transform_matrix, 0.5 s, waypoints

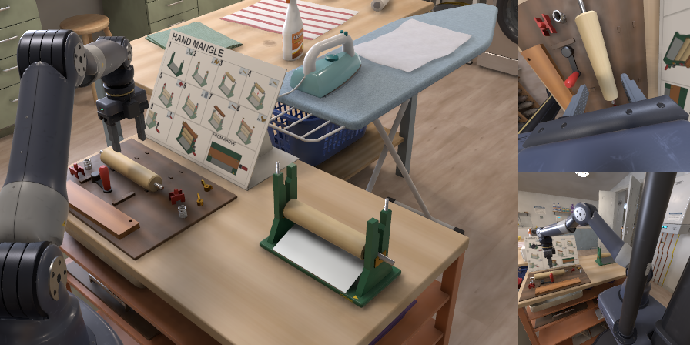R 517 394 115, 0 -1 -100, 100 1 0, 62. Base. Camera -169 -763 860, 58 60 -55, 70 -71 -4
matrix: -0.011 1.000 -0.002 0.517 1.000 0.011 -0.008 0.394 -0.008 -0.002 -1.000 0.115; gripper: 0.062
base: 0.000 0.000 0.000

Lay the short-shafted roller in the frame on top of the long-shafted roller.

matrix: -0.012 1.000 -0.001 0.514 1.000 0.012 -0.004 0.407 -0.004 -0.001 -1.000 0.102
